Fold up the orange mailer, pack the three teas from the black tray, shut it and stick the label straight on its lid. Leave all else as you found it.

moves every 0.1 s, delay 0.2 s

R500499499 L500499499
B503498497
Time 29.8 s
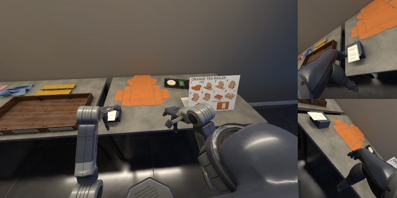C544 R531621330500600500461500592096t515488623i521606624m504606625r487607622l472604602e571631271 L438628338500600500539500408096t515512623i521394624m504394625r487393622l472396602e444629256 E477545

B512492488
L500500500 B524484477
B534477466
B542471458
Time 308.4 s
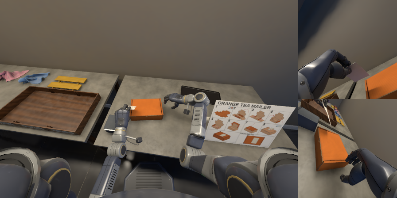C550 R539651360478596516422473556047t515516624i520577626m504578626r487579622l472580609e550630271 L472631341502550587498587450000t515459624i524448625m506447625r490457556l478458551e454621206 E500552

L537508529500497500500e522510534
L537509529500498500500t501490497e524507534
L536509528500498499500e526504534
L524506518500498499500e517501523
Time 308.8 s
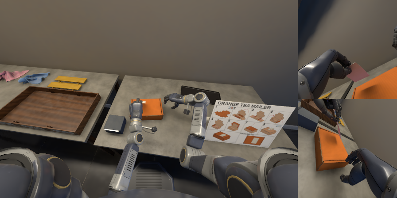C550 R539651360478596516422473556047t515516624i520577626m504578626r487579622l472580609e550630271 L488634354498550586500586450000t515459624i524448625m506447625r490457556l478458551e468626220 E500552

L509502506
L502500499
hold
hold
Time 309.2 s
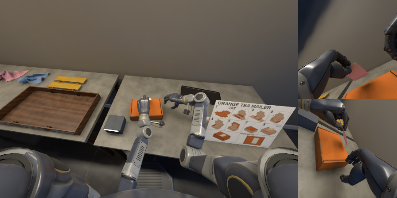C550 R539651360478596516422473556047t515516624i520577626m504578626r487579622l472580609e550630271 L496636361496550586502586450000t515459625i524448625m506447625r490457556l478458551e475627229 E500552

hold
R498499503499499499500 L505505499501499499500
R496499506499497497500 L510509499501498498500
R495499509498496497500 L511511500500498497500
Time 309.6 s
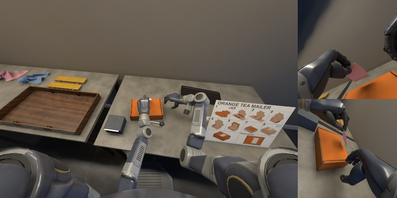C550 R539651360478596516422473556047t515516624i520577626m504578626r487579622l472580609e550630271 L497637361496550586502587450000t515459625i524448625m506447625r490457556l478458551e475627229 E500552

R494499509498497497500 L509511500
R493499510498497496500 L505510499500499499500
R492499509498496495500 L501508498
R491499508497496495500 L500507498
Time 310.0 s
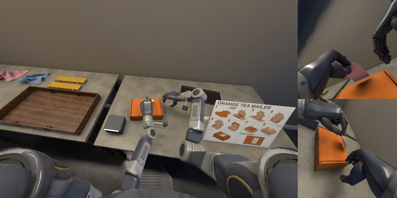C550 R537651364482598512418478553047t515516624i520577626m504578626r487579622l472580609e550628276 L501642361496550586506586450000t515459625i524448625m506447625r490457556l478458551e477627231 E500552

R489499507497496495500 L499507498
R484499507497497494500 L499510496
R478499506496497493500 L499512493
R470501504496496491500 L499513490
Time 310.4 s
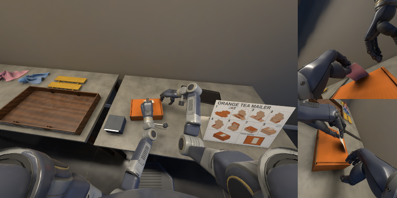C550 R533651368489599506414487549047t515516624i520577626m504578626r487579622l472580609e550625283 L501645361495550586506587450000t515459625i524448625m506447625r490457556l478458551e477627232 E500552

R465502503496496491500 L500514488
R464504503497497493500 L500515489498500499500
R465506502498498495500 L499515491497500500500
R469510501499499497500 L500513493497500500500t500490496
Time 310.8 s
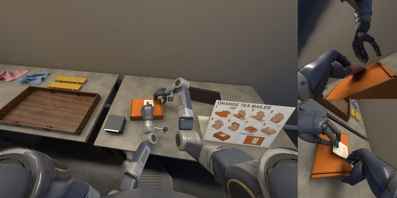C550 R520652370501600499410501544047t515516624i520577626m504578626r487579622l472580609e546622288 L502652357495550586506586450000t515459625i524448625m506447625r490457556l478458551e474628231 E500552

R474513500 L500510494497500500500
R484513499 L500505496
R493510498 L500501498499500500500
R499507498
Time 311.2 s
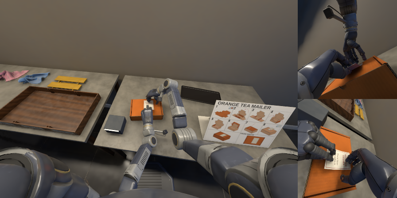C550 R509657371505600498410506543047t515516624i520577626m504578626r487579622l472580609e542620290 L502657354496554584507584447000t515459624i524448625m506447625r490457556l478458551e473628230 E500552

R500508496i501503500m500501500
R501508493i501504500
R501508490
R501508485i501504501
